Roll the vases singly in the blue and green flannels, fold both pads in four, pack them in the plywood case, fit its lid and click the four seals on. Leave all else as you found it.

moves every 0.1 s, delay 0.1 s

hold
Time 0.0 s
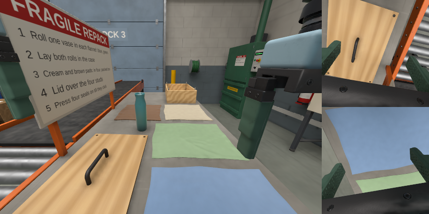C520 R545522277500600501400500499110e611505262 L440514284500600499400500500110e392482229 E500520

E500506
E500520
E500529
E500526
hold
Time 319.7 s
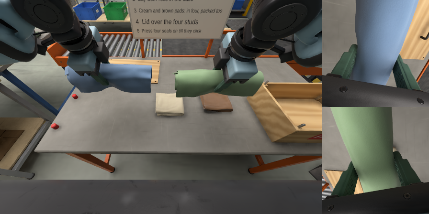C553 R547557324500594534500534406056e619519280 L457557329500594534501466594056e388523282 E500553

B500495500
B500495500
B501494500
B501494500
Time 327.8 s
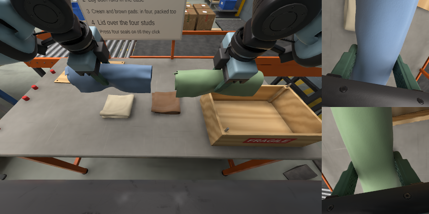C553 R547557324500594534500534406056e619519280 L457557329500594534501466594057e388523282 E500553

hold
B500499500
B500498500
B500497500
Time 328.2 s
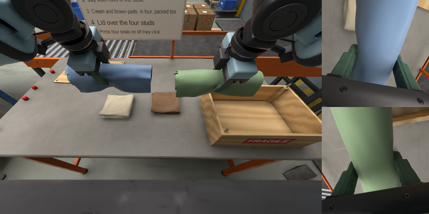C553 R547557324500594534500534406056e619519280 L457557329500594534501466594057e388523282 E500553

B500496500
B500495500
B500494500
B500494500
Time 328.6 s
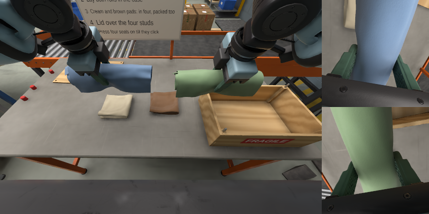C553 R547557324500594534500534406056e619519280 L457557329500594534501466594057e388523282 E500553

B500493500
B501492500
B501492500
B500491500
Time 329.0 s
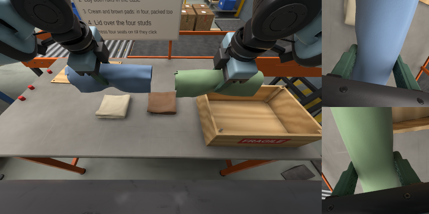C553 R547557324500594534500534406056e619519280 L457557329500594534501466594057e388523282 E500553

B500491500
B501490500
B501490500
B501490500
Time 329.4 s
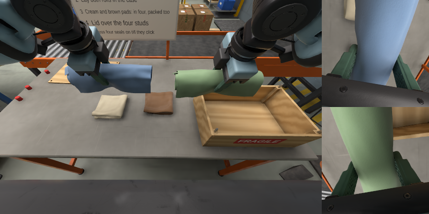C553 R547557324500594534500534406056e619519280 L457557329500594534501466594057e387523282 E500553

B500489500
B500489500
B501489500
B501490500
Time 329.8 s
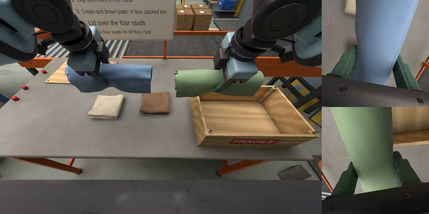C553 R547557324500594534500534406056e618519280 L457557329500594534501466594057e387523282 E500553

B501490500
B500490500
B500490501
B500490501
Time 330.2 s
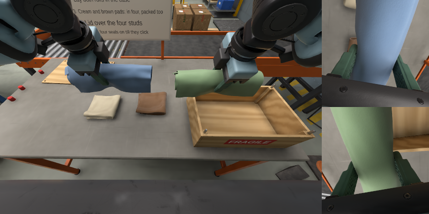C553 R547557324500594534500534406056e619519280 L457557329500594534501466594057e387523282 E500553

B501491500
B501492499
B501493500
B500493500
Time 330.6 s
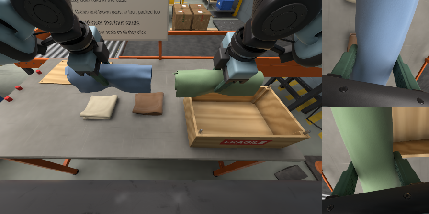C553 R547557324500594534500534406056e619519280 L457557329500594534501466594057e387523281 E500553

B500493500
B500494500
B500495500
B500496500
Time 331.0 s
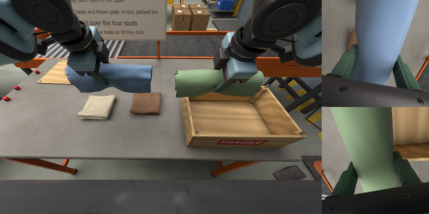C553 R547557324500594534500534406056e619519280 L457557329500594534501466594057e387523282 E500553

B501497500
hold
B500499500
hold
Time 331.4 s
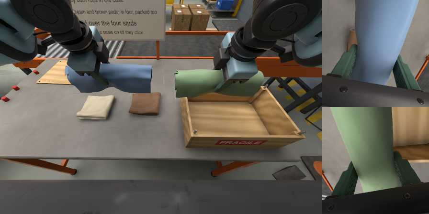C553 R547557324500594534500534406056e619519280 L457557329500594534501466594057e388523281 E500553

hold
B500499500
B500497500
B500496500
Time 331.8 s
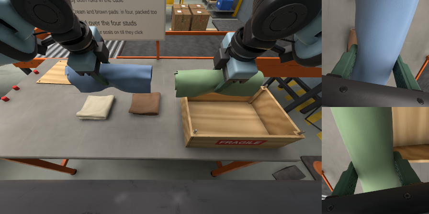C553 R547557324500594534500534406056e619519280 L457557329500594534501466594057e388523282 E500553

B500496500
B501495500
B501494500
B500494500
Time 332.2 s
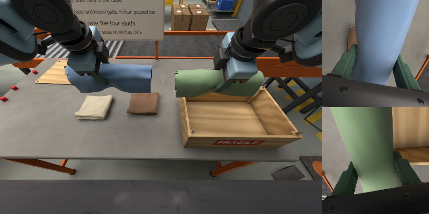C553 R547557324500594534500534406056e619519280 L457557329500594534501466594057e388523282 E500553

B500493500
B500492500
B501492500
B501492500
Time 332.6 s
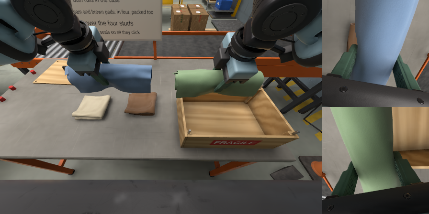C553 R547557324500594534500534406056e619519280 L457557329500594534501466594057e388523282 E500553

B501491500
B500490500
B500490500
B500490500
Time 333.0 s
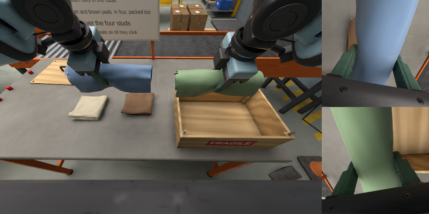C553 R547557324500594534500534406056e619519280 L457557329500594534501466594057e388523282 E500553

B501489500
B501489500
B501489500
B500490500
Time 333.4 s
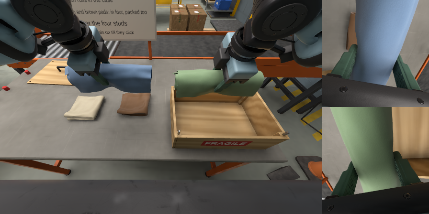C553 R547557324500594534500534406056e618519280 L457557329500594534501466594057e387523281 E500553

B500490500
B501490500
B501490500
B501490500
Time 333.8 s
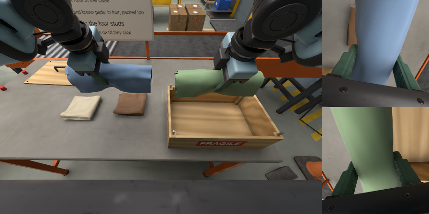C553 R547557324500594534500534406056e619519280 L457557329500594534501466594057e387523282 E500553

B500490500
B500491501
B500492501
B501492500
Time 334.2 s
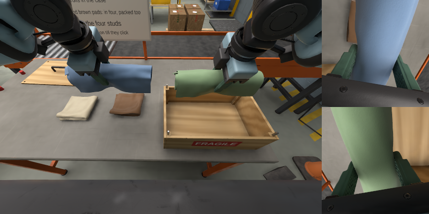C553 R547557324500594534500534406056e619519280 L457557329500594534501466594057e388523282 E500553

B501493499
B500494500
B500494500
B500495500
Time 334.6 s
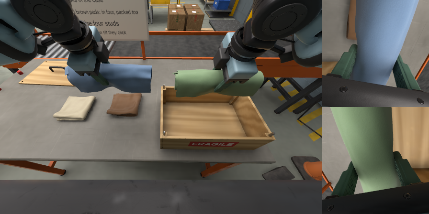C553 R547557324500594534500534406056e619519280 L457557329500594534501466594057e388523282 E500553

B500496500
B501496500
hold
B500498500
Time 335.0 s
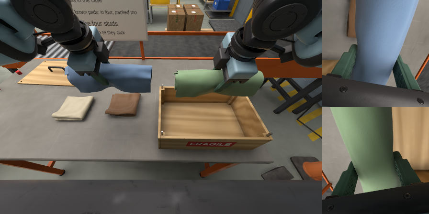C553 R547557324500594534500534406056e619519280 L457557329500594534501466594057e388523282 E500553

hold
hold
B500499500
B500498500
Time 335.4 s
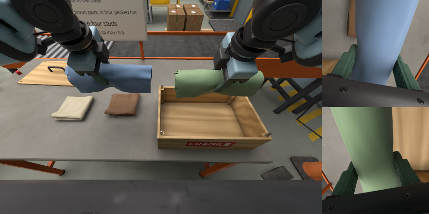C553 R547557324500594534500534406056e619519280 L457557329500594534501466594057e388523282 E500553

B500497500
B500495500
B501494500
B501493500
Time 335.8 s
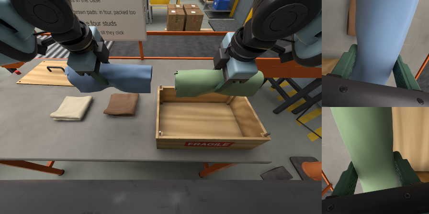C553 R547557324500594534500534406056e619519280 L457557329500594534501466594057e388523282 E500553

B500493500
B500492500
B501491500
B501491500
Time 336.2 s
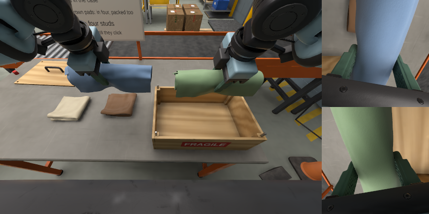C553 R547557324500594534500534406056e619519280 L457557329500594534501466594057e388523282 E500553

B500490500
B500490500
B501490500
B501490500
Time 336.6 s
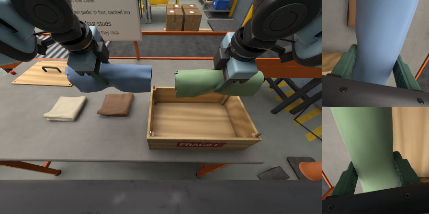C553 R547557324500594534500534406056e618519280 L457557329500594534501466594057e387523282 E500553

B501490500
B500490500
B500490500
B500490500
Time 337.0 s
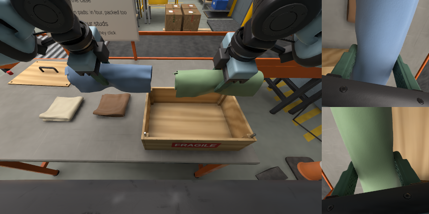C553 R547557324500594534500534406056e619519280 L457557329500594534501466594057e388523282 E500553

B501490500
B501491500
B501492500
B500493500
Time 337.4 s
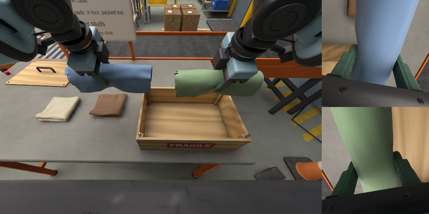C553 R547557324500594534500534406056e619519280 L457557329500594534501466594057e388523282 E500553

B500494500
B500495500
B500496500
B500497500
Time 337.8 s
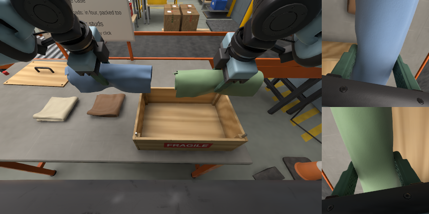C553 R547557324500594534500534406056e619519280 L457557329500594534501466594057e388523282 E500553

B500498500
hold
hold
R497502500
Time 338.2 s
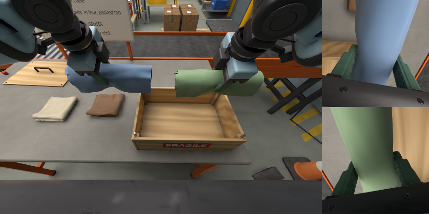C553 R547557324500594534500534406056e619519280 L457557329500594534501466594057e388523282 E500553

R493505501
R490509502
R488512502
R486514502
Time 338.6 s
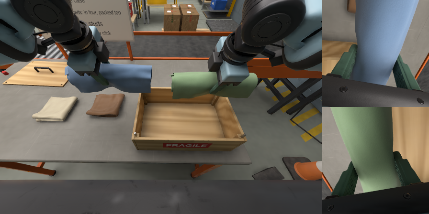C553 R544561324500594534500534406056e617520282 L457557329500594534501466594057e388523282 E500553

R487514502
R488514502
R489514502
R489515502
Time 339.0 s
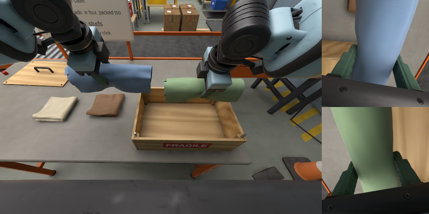C553 R538567325500594534500534406056e613522286 L457557329500594534501466594057e388523282 E500553

R490515502
R490516502501500500500
R491515503
R492516503501500500500e492504505
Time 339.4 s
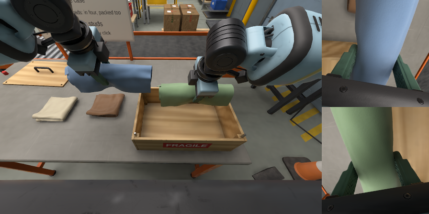C553 R533574327500594534500534406056e609526289 L457557329500594534501466594057e388523282 E500553

R492517503502500500500
R493516503
R494517502501500500500
R494517501
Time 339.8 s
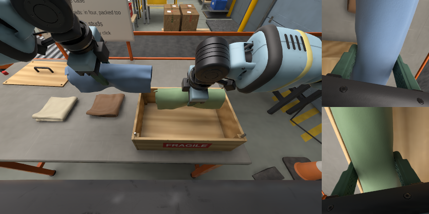C553 R530582328501593536500536407056e606529291 L457557329500594534501466594057e388523282 E500553

R495517501502500500500
R495519499
R495520497
R496518496
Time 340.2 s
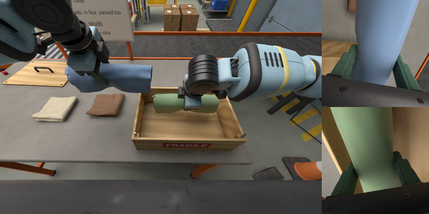C553 R528591328501593538499538407056e604533292 L457557329500594534501466594057e388523282 E500553

R497517495
R498516493498500500500
R499513490497500500500e500505500
R500511485496500500500e499503500
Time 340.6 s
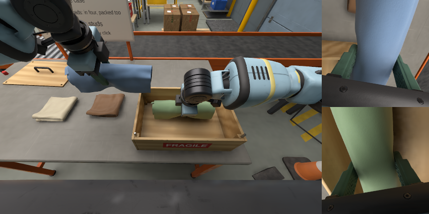C553 R526598326501593536499536407056e602538293 L457557329500594534501466594057e388523282 E500553

R500510481495500500500e502505499
R500509479493500501500e501505499
R499507480492500501500
R500506482492500500500
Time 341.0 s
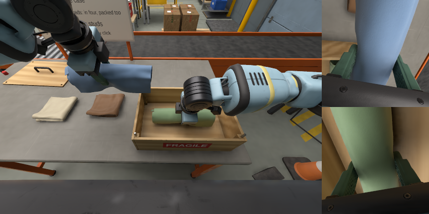C553 R526603317500596526499526404056e603541293 L457557329500594534501466594057e388523282 E500553

R500504485493500500500
R500503489495500500500
R500502492496500500500
R500501495
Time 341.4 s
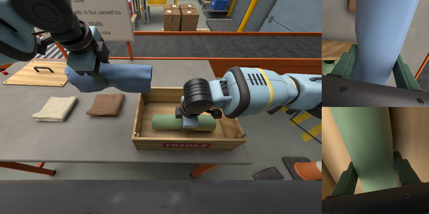C553 R526605311500598518499518402056e603542293 L457557329500594534501466594057e388523282 E500553

hold
R500499500
hold
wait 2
R500500497498500500500
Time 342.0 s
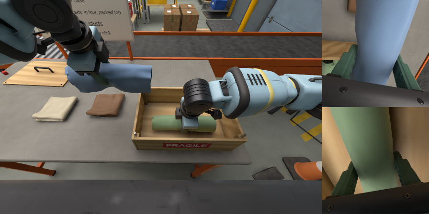C553 R526605311500598517499517402056e603542293 L457557329500594534501466594057e388523282 E500553

R500501495496500500500
R500502495496500500500
R500502496497500500500
R500502496497500500500
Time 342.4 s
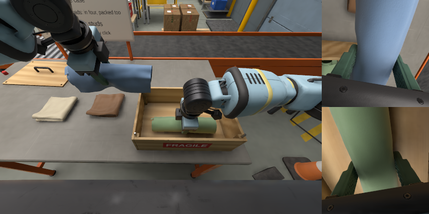C553 R526606309500599513499513401056e603543293 L457557329500594534501466594057e388523282 E500553

R500502497497500500500
R500503498
R500499500500500500500
hold
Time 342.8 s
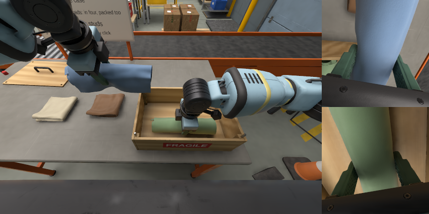C553 R526607309500600510499510400056e603543293 L457557329500594534501466594057e388523282 E500553

hold
hold
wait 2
R500501499500500500510
hold
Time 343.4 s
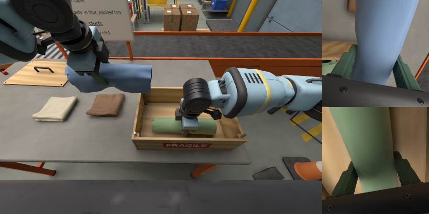C553 R526607309500599510499510401057e603543293 L457557329500594534501466594057e388523282 E500553

R500501500
R500500500500500500510
hold
R500498500500500500505
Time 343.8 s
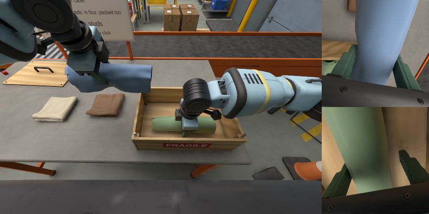C553 R526607309500600510499510401076e603543293 L457557329500594534501466594057e388523282 E500553

R500494500
R500489500
R500483500
R501477500
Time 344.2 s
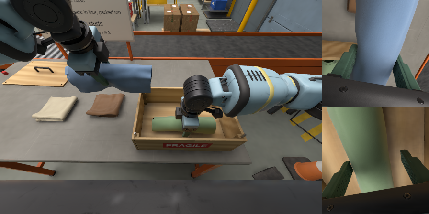C553 R526604309500600510499510400081e603542293 L457557329500594534501466594057e388523282 E500553

R502470500
R504465500499500500496
R513465501498500500500
R523466503498500500494e521481488
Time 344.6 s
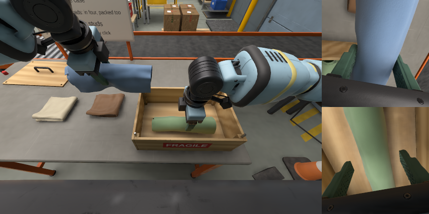C553 R528590309500600509499509400077e604536292 L457557329500594534501466594057e388523282 E500553

R533471504497500500500e527484483
R538475504497501500497e529490480 L502499500
R538482504497501500500e528494479 L507499500
R537487504498500500500e525496479 L513499501
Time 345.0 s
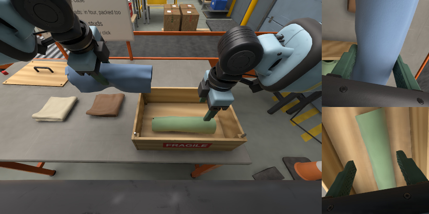C553 R543577310500600505498505400068e615530285 L458557329500594534501466594057e388523282 E500553

R537490504e523498479 L521500501
R538491504499500500496e522499478 L528500502
R540492505498500500500e522501477 L530500502
R541492505e521501476 L530500502
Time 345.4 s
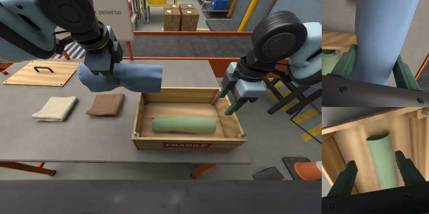C553 R559573312500600503499503400064e626529275 L468557330500594534501466594057e395522287 E500553

R542494504499500500500e519501476 L530502502
R542495504499500500496e517502477 L530501501
R538497504498500500500e514503480 L530502501
R532498504e511501483 L529502501500500499500
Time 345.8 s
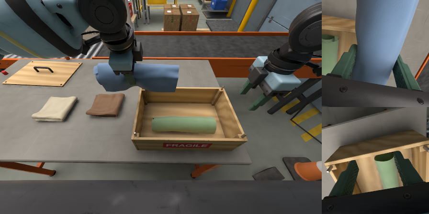C553 R578570314499600501499501400060e635529264 L481558331499594534501466594057e406520292 E500553

R524499503 L529502502
R517501502 L528503502
R509501501 L528504501
R503499500 L528504501
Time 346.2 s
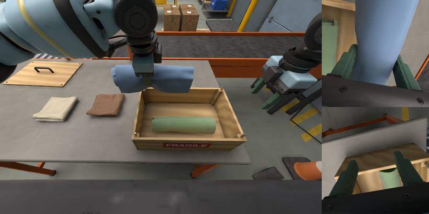C553 R587571316499600500499500400060e638530259 L494560332500594534500466594057e418521297 E500553

L528506501
L528507501
L528508501
L528510500
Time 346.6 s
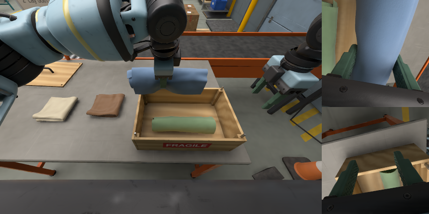C553 R588571316500600500499500400060e639530259 L506563333500594534500466594057e429522299 E500553

L527511500
L526511501e525503501
R500500500 L524511501e522502500
L519509500
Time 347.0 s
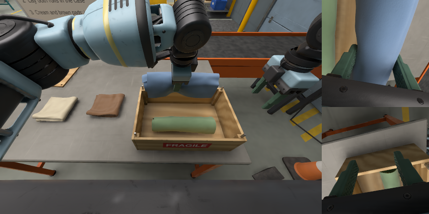C553 R588570316500600500499500400060e639530259 L518568333500594534500466594057e441523300 E500553

L514506500
L510504500
hold
hold
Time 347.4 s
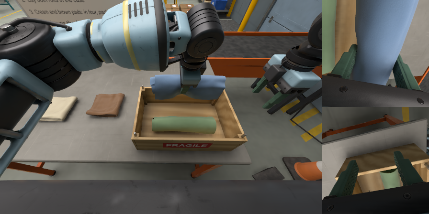C553 R588570316500600500499500400060e639530259 L523571333500594534500466594057e448524300 E500553

L500499500
hold
hold
hold
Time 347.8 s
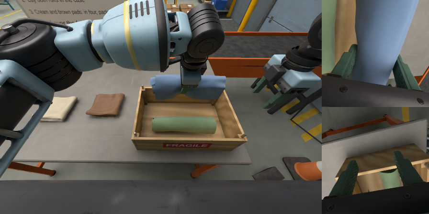C553 R588570316500600500499500400060e639530259 L524571333500594534500466594057e448524300 E500553

hold
L500502500
L500506500501500500500
L500511500503500500500
